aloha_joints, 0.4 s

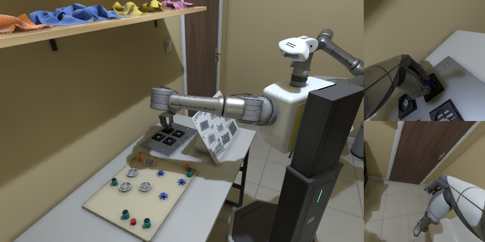R joints -14 85 52 127 91 -91 31, 427 -522 362, 0 0 -100, 100 0 0, 104, tips 9 -10 133, 25 112 135, 7 113 135, -11 113 131. L joints 76 71 -91 91 -124 54 -101, 675 381 46, 0 0 -100, -91 -42 0, 13, tips 16 -36 134, 26 -66 135, 7 -65 135, -11 -47 60. Torso joints 660. Base. Camera -539 856 819, 78 -38 -49, -46 -89 -5
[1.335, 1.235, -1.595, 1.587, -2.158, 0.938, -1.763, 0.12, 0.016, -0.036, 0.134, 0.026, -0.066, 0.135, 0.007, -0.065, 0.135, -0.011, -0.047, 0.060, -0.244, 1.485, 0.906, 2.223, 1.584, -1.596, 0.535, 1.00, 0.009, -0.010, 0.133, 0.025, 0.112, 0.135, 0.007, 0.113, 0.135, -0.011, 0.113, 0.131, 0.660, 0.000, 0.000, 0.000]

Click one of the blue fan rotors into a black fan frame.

[1.328, 1.229, -1.595, 1.583, -2.164, 0.934, -1.758, 0.00, 0.015, -0.043, 0.132, 0.026, -0.063, 0.134, 0.006, -0.062, 0.134, -0.011, -0.046, 0.060, -0.244, 1.486, 0.905, 2.223, 1.584, -1.596, 0.535, 1.00, 0.009, -0.010, 0.133, 0.025, 0.112, 0.135, 0.007, 0.113, 0.135, -0.011, 0.113, 0.131, 0.660, 0.000, 0.000, 0.000]
